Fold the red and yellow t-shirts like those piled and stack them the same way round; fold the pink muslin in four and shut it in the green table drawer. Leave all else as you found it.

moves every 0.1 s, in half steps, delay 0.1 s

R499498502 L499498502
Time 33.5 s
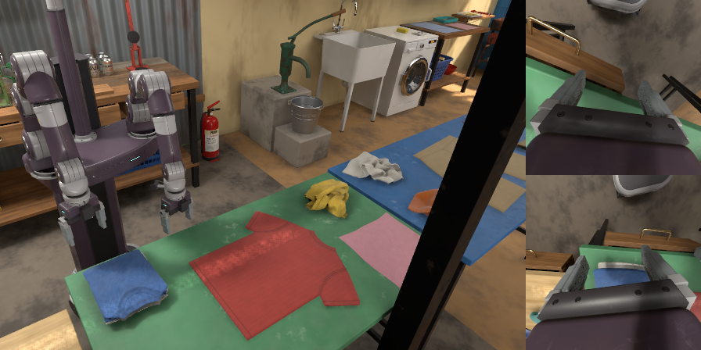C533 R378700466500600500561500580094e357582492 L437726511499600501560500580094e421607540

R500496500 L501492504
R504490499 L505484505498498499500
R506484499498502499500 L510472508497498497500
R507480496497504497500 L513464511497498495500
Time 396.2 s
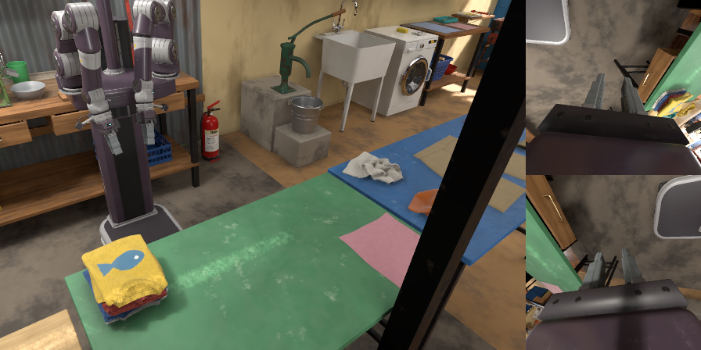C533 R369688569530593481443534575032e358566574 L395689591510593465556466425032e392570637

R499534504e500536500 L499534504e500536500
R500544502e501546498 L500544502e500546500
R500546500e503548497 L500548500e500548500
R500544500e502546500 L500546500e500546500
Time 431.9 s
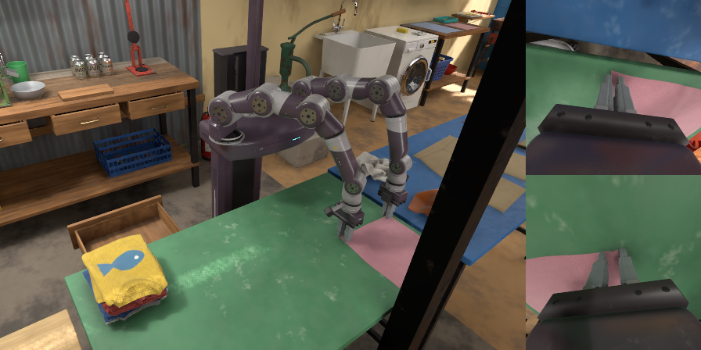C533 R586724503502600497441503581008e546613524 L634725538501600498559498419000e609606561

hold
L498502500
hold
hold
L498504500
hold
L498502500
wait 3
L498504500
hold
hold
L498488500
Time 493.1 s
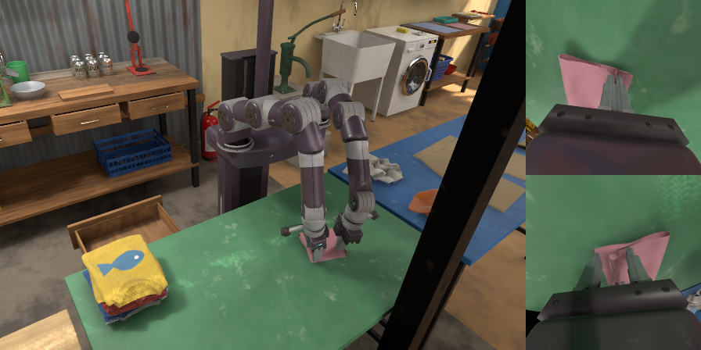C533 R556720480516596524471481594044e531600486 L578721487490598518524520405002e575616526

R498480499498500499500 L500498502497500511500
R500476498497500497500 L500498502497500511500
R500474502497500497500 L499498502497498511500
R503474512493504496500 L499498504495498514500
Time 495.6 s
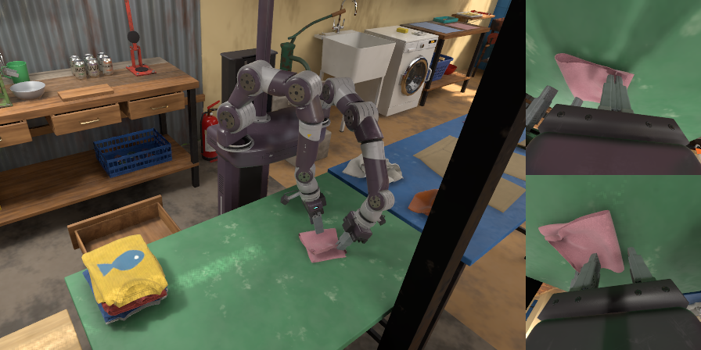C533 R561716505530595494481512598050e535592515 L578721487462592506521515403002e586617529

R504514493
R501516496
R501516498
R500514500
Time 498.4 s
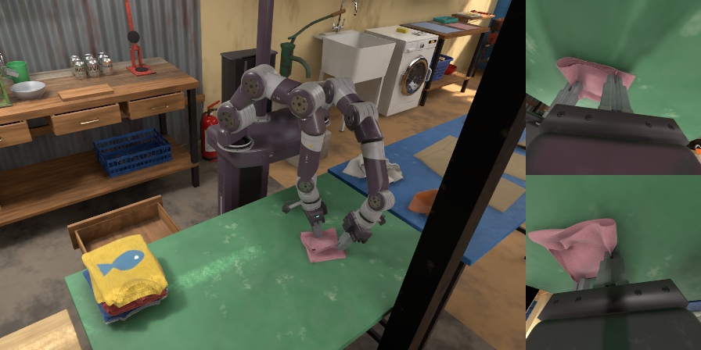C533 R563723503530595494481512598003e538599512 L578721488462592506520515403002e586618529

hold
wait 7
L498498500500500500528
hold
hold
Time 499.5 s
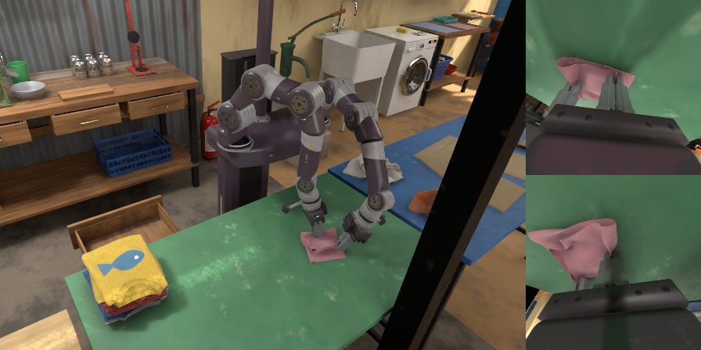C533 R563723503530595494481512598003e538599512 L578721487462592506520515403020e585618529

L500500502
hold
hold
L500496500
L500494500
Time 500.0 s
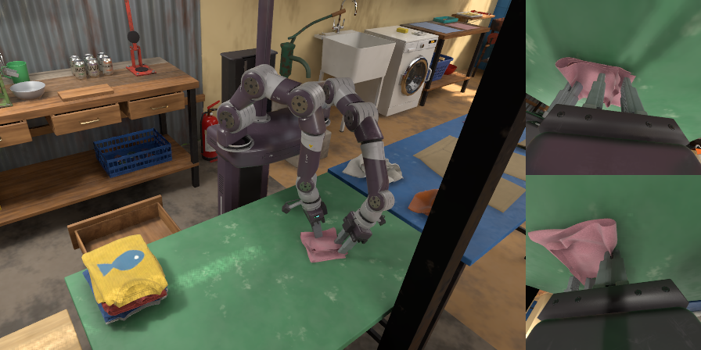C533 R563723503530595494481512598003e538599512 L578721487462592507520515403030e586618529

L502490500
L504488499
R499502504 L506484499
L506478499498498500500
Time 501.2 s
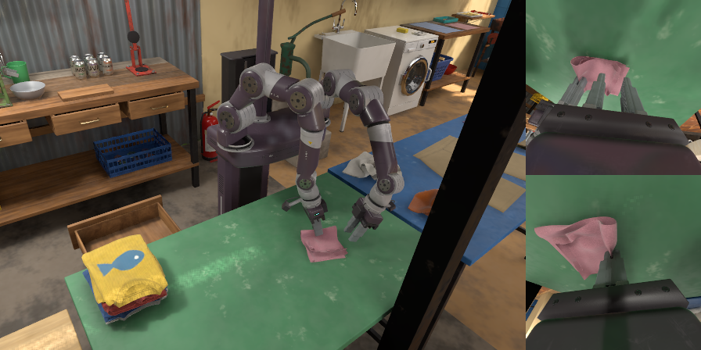C533 R563719503530595494481512598003e536596512 L586707489465594502524511403030e588604534

R498458490 L535462541498496492500
R498452490 L534464556500494490500
R497444488502500501500 L531466571501492487500
R499438486 L531466585501492487500
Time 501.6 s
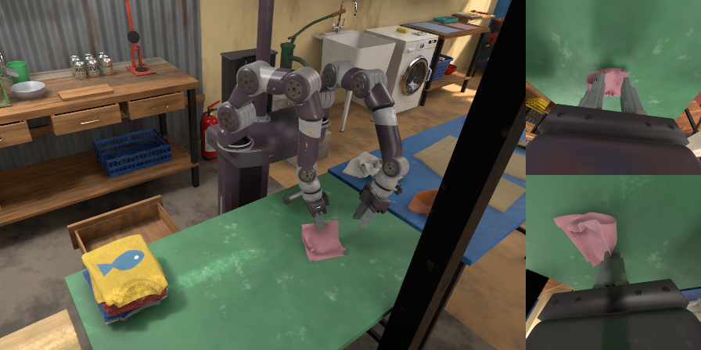C533 R562710500530595494481512598003e533587512 L593699498471596499528507404030e590593542

R496440484 L526468590501492487500
R492444483 L521470587501492487500
R484450485502504500500 L519474580503494487500
R475456492502512500500 L516478574503494489500
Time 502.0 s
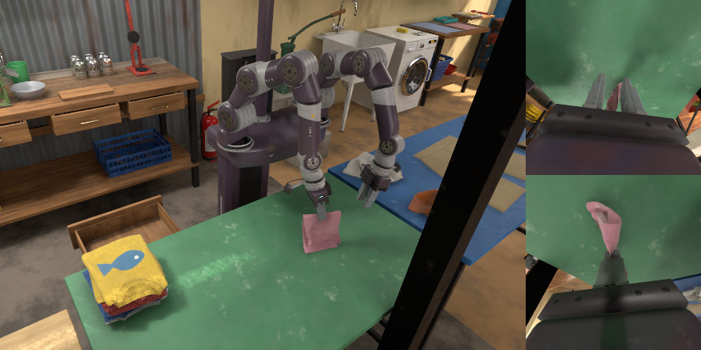C533 R561696497530595495481511598003e529575512 L599692516481598497534504406030e589580554

R462460497500516500500 L510480568504492491500
R448464504500518500500 L507482564504492491500
R435470505500520502500 L505484556504492491500
R429480505500520502500 L505488546504492491500
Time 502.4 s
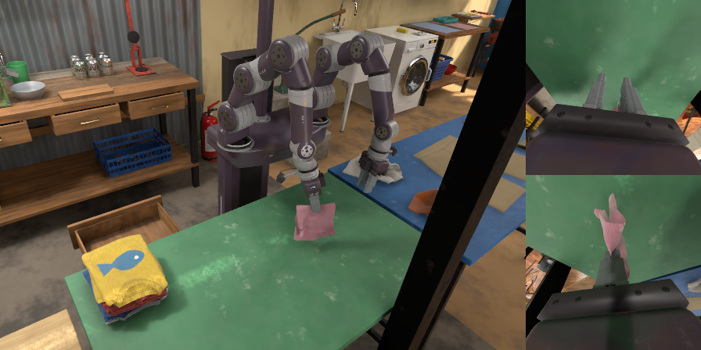C533 R553687496530595493492510599003e520566514 L602688531488599498540503408030e587572564

R419488499500524502500 L503492536504494493500
R409492491499530502500 L501494529503496495500
R402494485497534503500 L499494521501498496500
R394496480497534503500 L498494519501498496500
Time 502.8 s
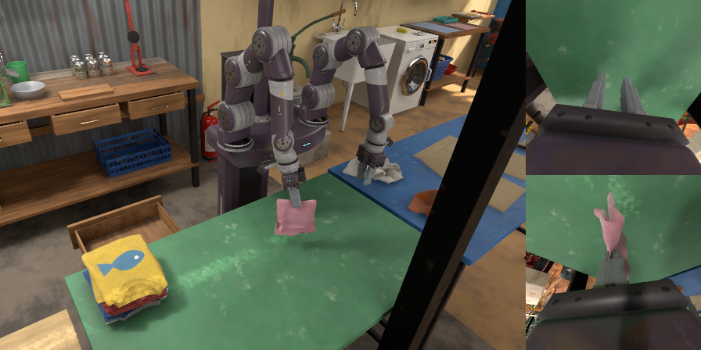C533 R536684495528595487511510599003e508562517 L603686540493600499545502410030e585568569

R396496480499532502500 L499494515
R407496479499528502500 L500496508501498498500
R424498481497522505500 L499498504
R441500485497516505500 L499500502500498498500
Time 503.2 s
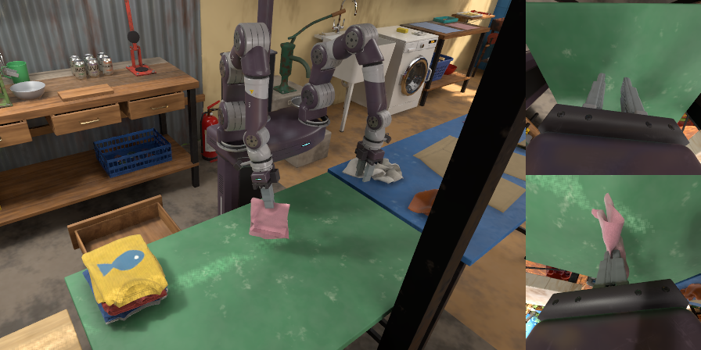C533 R515683490524595480533512594003e495561518 L603685543496600499546501411030e584567571

R463498490499510502500 L501500504
R483498498
hold
hold
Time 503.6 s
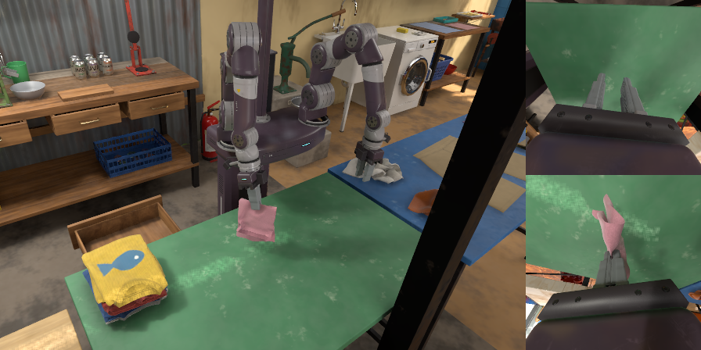C533 R506683488521595477540513591003e491561518 L603685543497600499547501412030e584567571

hold
hold
hold
hold
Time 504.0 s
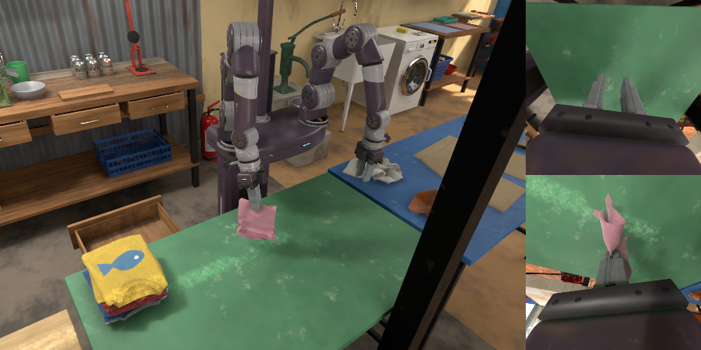C533 R506683488520595477540513591003e491561518 L603685543497600499547501412030e584567571

hold
hold
hold
hold
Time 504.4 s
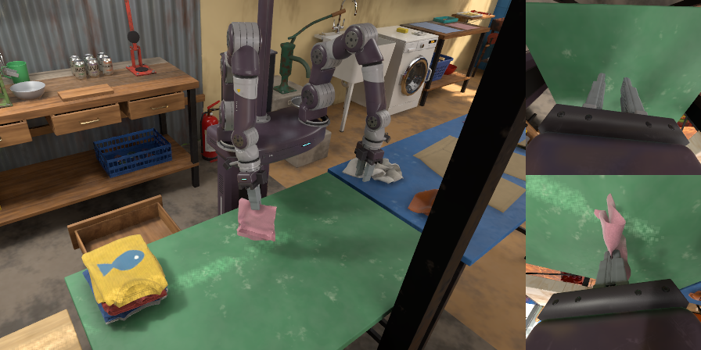C533 R506683488520595477540513591003e491561518 L603685543497600499547501412030e584567571

hold
hold
hold
hold
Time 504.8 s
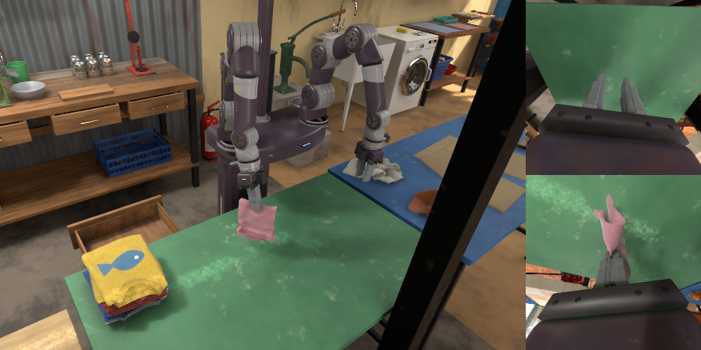C533 R506683488520595477540513591003e491561518 L603685543497600499547501412030e584567571

hold
hold
hold
B500500499
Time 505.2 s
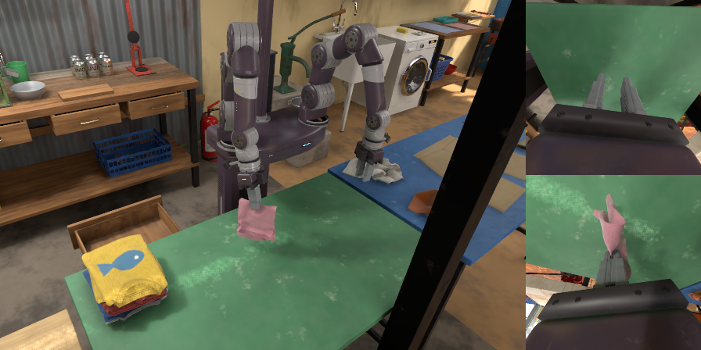C533 R506683488520595477540513591003e491561518 L603685543497600499547501412030e584567571

B497499491
B493497478
B488495464
B484493451
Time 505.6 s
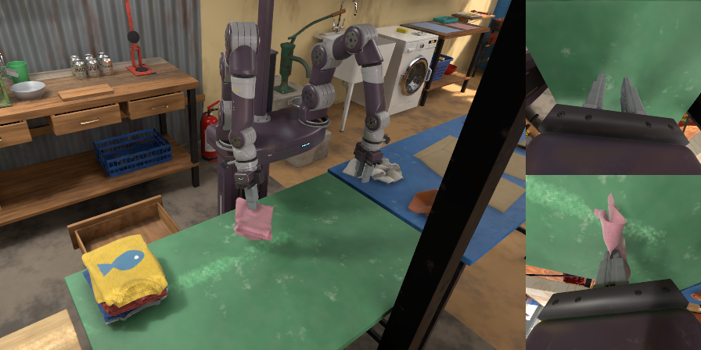C533 R502683489519595476543513589003e488561519 L601685541496600499544501410030e582567570

B481492441
B478492434
B477492430
R500498502 B477491429
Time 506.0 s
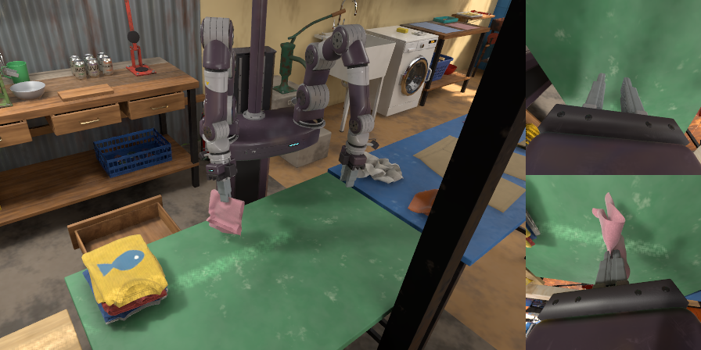C533 R478683497515595473558513580003e469561530 L584685531497600500527501404030e571567563

L500498502 B477491431
B479492436
B482493445
B485495456
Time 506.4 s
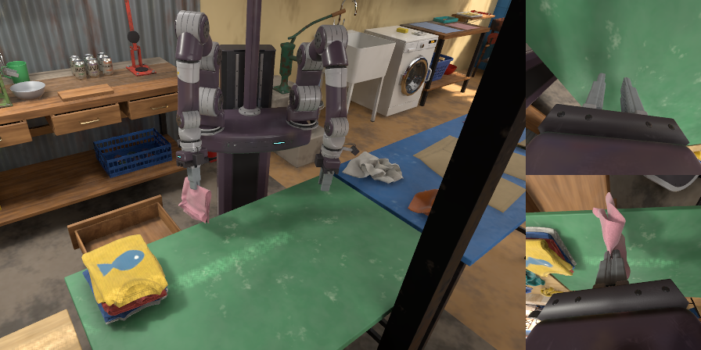C533 R451683513510595471574513567003e450561546 L562685524497600501507501400030e556567558

B490496469
B495498483
hold
hold
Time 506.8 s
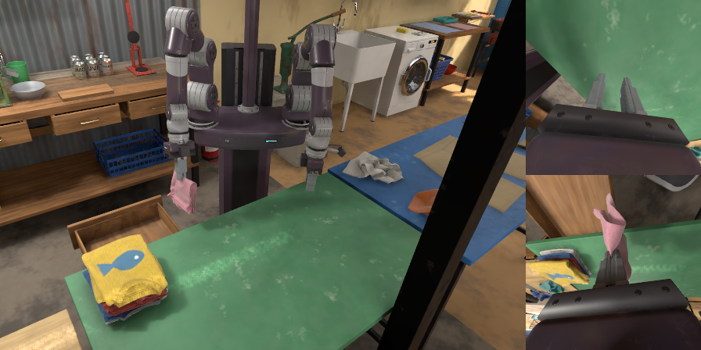C533 R440683523507595470580513559003e442561556 L551685523497600501497501400030e549567557

hold
hold
hold
hold
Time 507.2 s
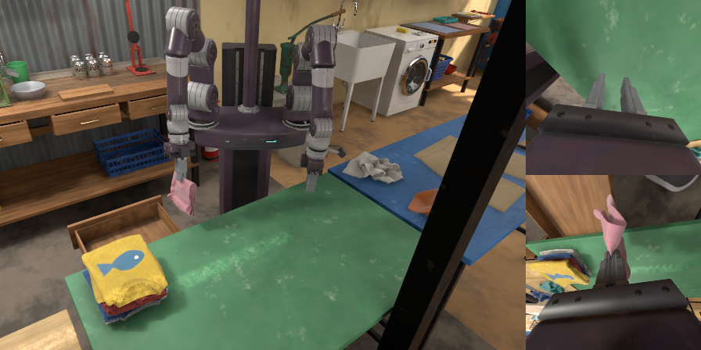C533 R441683522506595470580513559003e442561556 L552685522497600501497501400030e549567557

hold
hold
hold
R496498501
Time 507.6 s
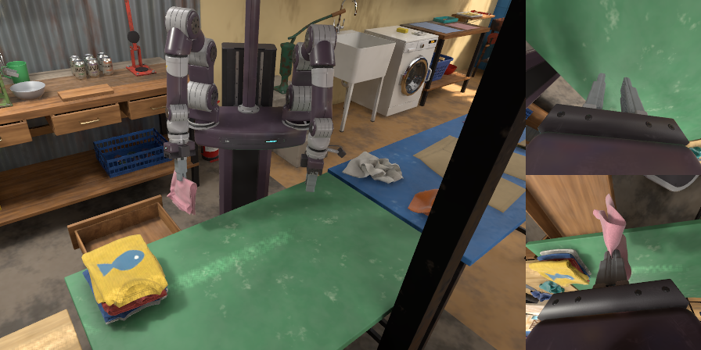C533 R441683522506595470580513559003e442561556 L552685522497600501497501400030e549567557

R477500499499502502500
R456504496
R428510491497504505500
R404514484496506507500
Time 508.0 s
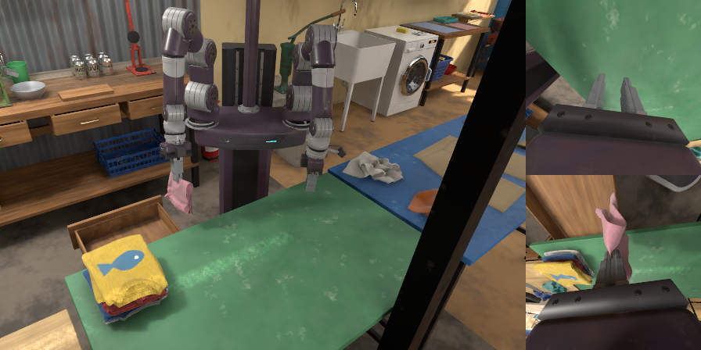C533 R436684522506595469580514558003e439562555 L552685523497600501497501400030e549567557

R397516482496506509500
R400518479496506509500
R408520475496508509500
R413522474497508511500
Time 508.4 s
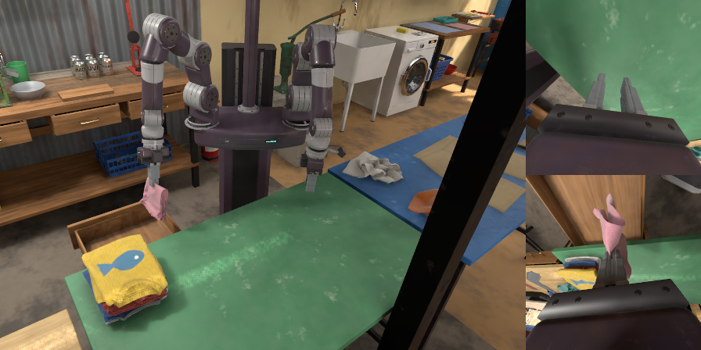C533 R415688517501594466581519555003e426567550 L552685522497600501497501400030e549567557

R419526470495506512500
R422528465495504512500
R426532464495504514500
R429536463493506514500
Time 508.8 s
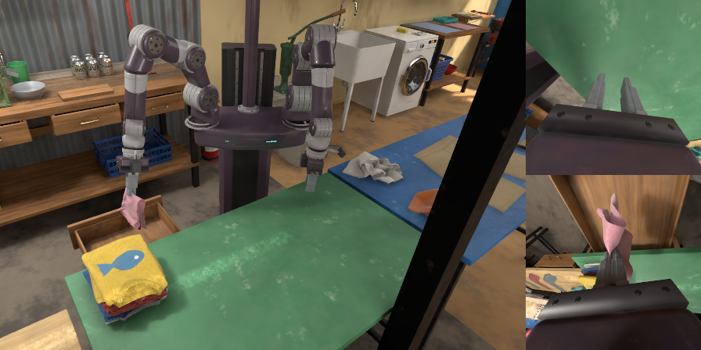C533 R397695510493593463582526551003e416575546 L552685522497600501497501400030e549567557

R433538461493506514500
R437538462493504512500
R453532468494504510500
R470522476496504509500
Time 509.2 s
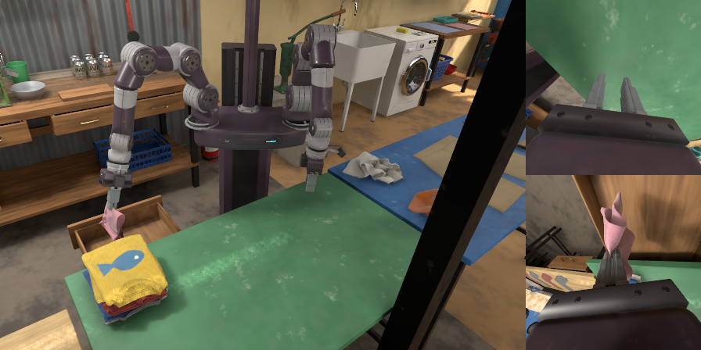C533 R382704501484590460581535547003e410588542 L552685522497600501497501400030e549567557

R485508487
R497500497499500502500
hold
hold
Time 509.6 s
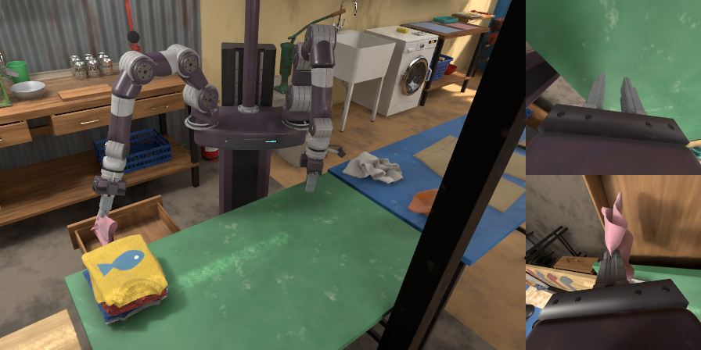C533 R378708498480589458580539546003e409593541 L552685522497600501497501400030e549567557

hold
hold
hold
hold
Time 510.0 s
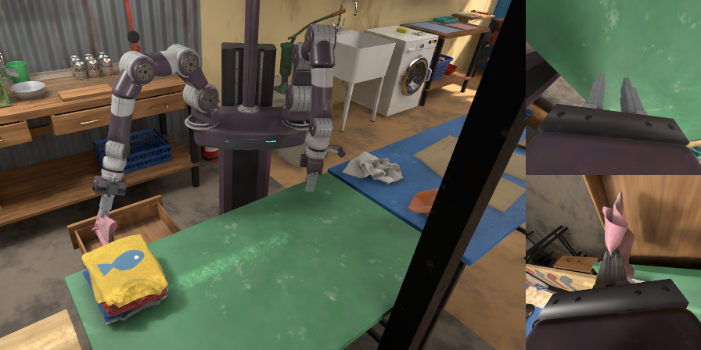C533 R378708497480589458580539546003e409593541 L552685522497600501497501400030e549567557

hold
hold
hold
hold
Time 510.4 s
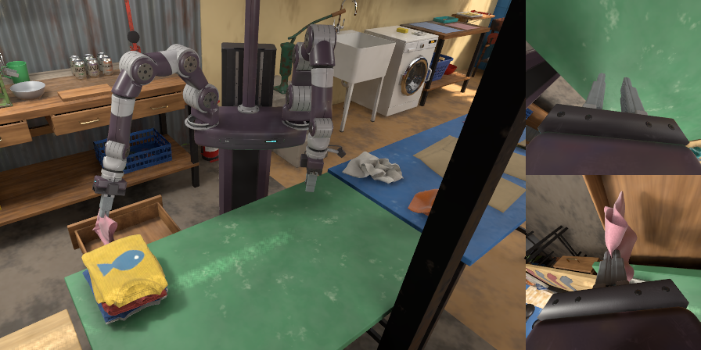C533 R378708497480589458580539546003e409593541 L552685522497600501497501400030e549567557

hold
hold
hold
hold
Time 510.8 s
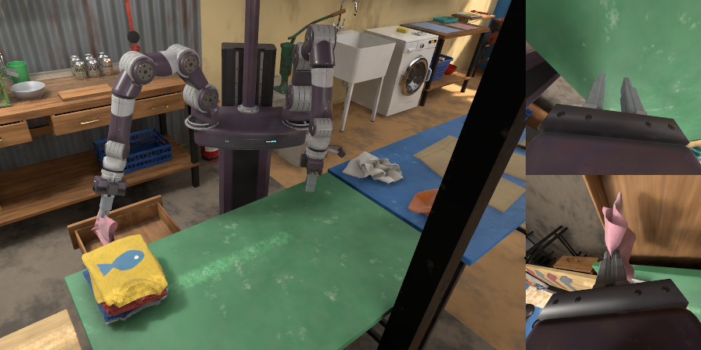C533 R378708497480589458580539546003e409593541 L552685522497600501497501400030e549567557

hold
hold
hold
hold
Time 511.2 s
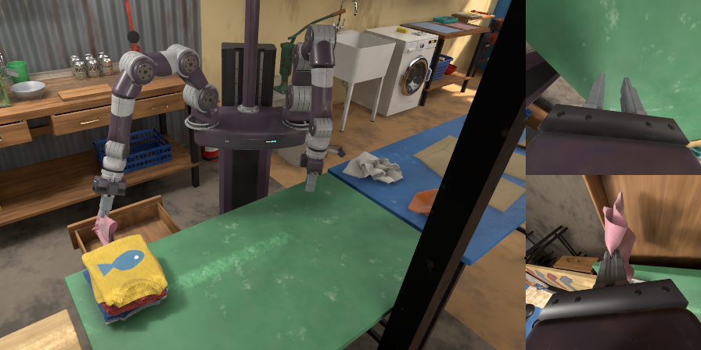C533 R378708497480589458580539546003e409593541 L552685522497600501497501400030e549567557

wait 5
R500502500
R500506498500500502500
R497510497
R497516495501500504500
R496520491501500506500
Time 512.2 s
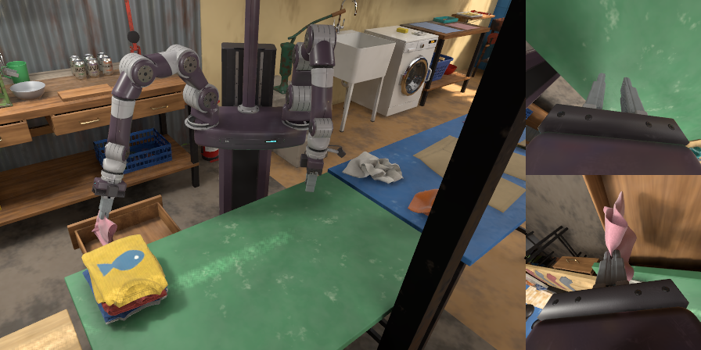C533 R378709497480589459580539546003e409595540 L552685522497600501497501400030e549567557

R498524490503500505500
R498526492503500505500
R497526495501500506500
R497524495499502506500
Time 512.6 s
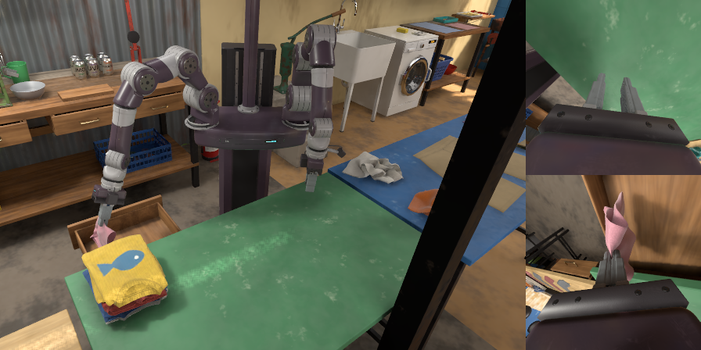C533 R377715494477589461578541547003e410601538 L552685522497600501497501400030e549567557

R499522494
R499522496501500504500
R501522498501500506500
R507524502498502507500
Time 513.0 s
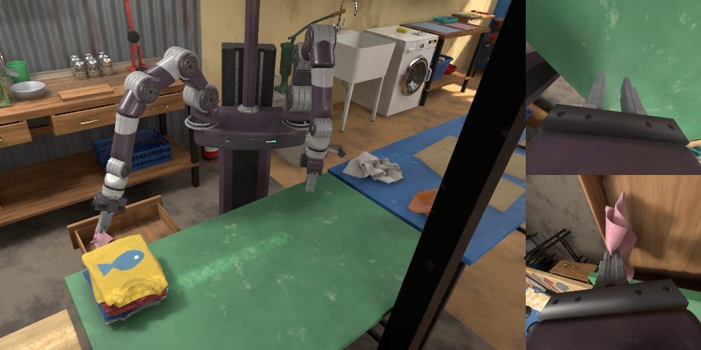C533 R376721493473588461577543547003e412608538 L552685522497600501497501400030e549567557

R512524507495502505500
R522524513495500505500
R529526520495500505500
R532528523493502506500
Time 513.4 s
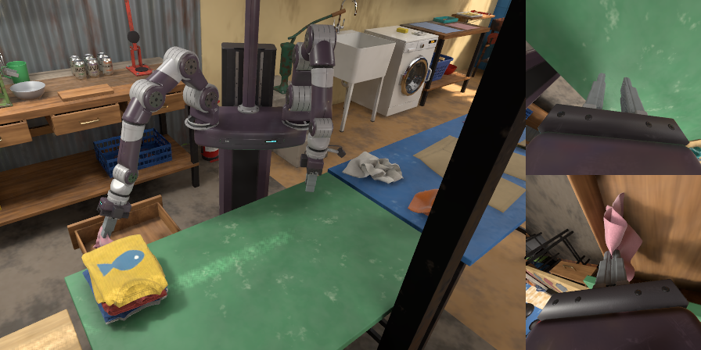C533 R378727494470586460575547545003e415615539 L552685522497600501497501400030e549567557

R532528523493502504500
R530530522493500504500
R530530522495500503500
R530530524494502501500
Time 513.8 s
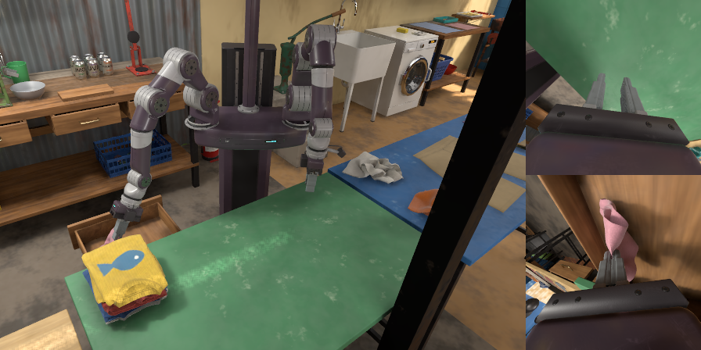C533 R385734498466583456574552542003e417620540 L552685522497600501497501400030e549567557

R530530522494502501500
R530530522494500501500e503530495
R528528522494500501500e502530493
R528528522494502501500e502532493 Le499502502
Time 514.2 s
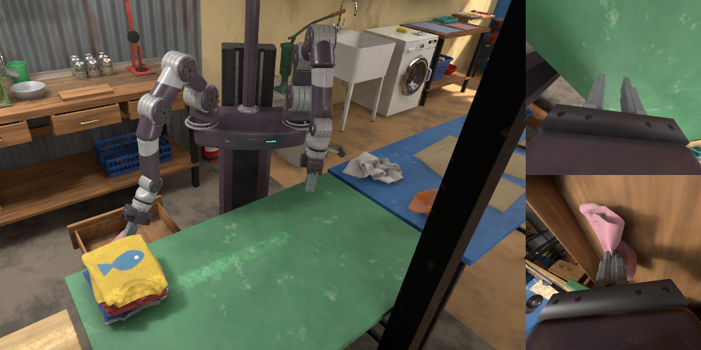C533 R391741503465581453574555540003e419627540 L552685522497600501497501400030e549567557

R527526518494502501500e502532491 Le500500498
R523522517494500501500
R518518514
R513512511498500500500
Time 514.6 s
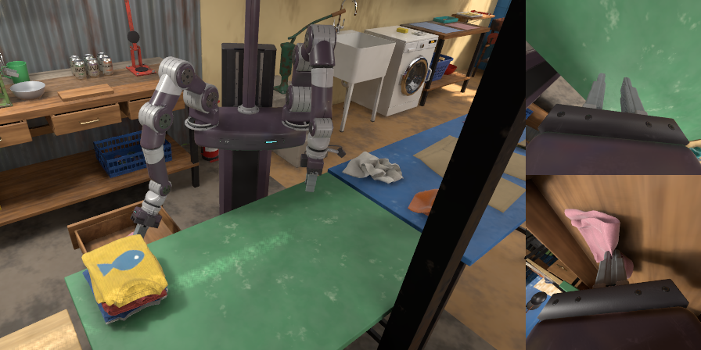C533 R397748507464579450574557537003e420633538 L552685522497600501497501400030e549567557

R511508510498500500500
R507504504
hold
hold
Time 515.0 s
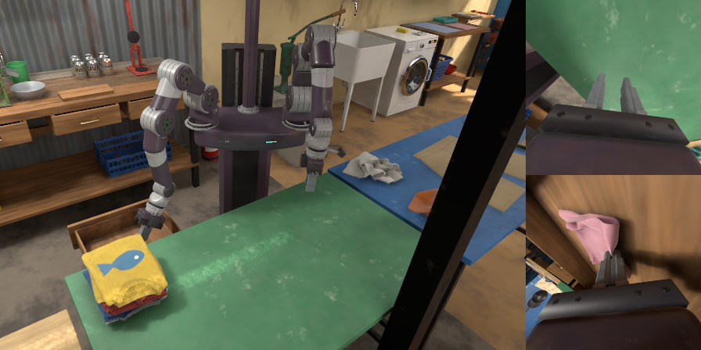C533 R399750508464578449574557536003e421636538 L552685522497600501497501400030e549567557

hold
hold
R500492502500500500521
R500488502
hold
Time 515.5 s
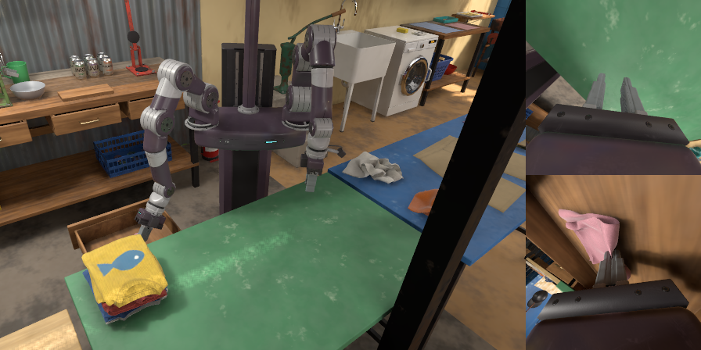C533 R399750508464578449574557536015e421636538 L552685522497600501497501400030e549567557

R500496502
R501494506
R504490509
R510484514500502500500
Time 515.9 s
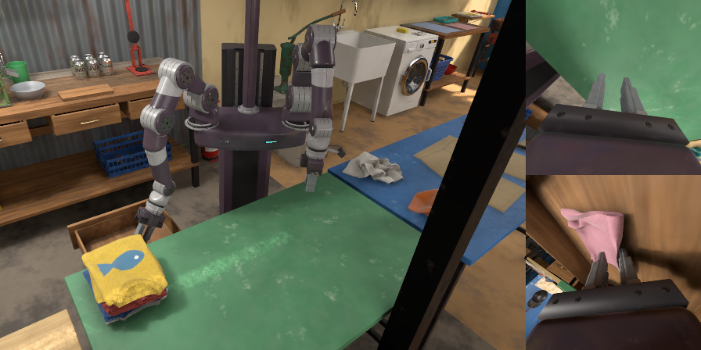C533 R399748509464578449574557536024e421634539 L552685522497600501497501400030e549567557

R512476518e496478493
R513472520502500500500 Le500500500
R513472520501500498500
R513468520501498496500
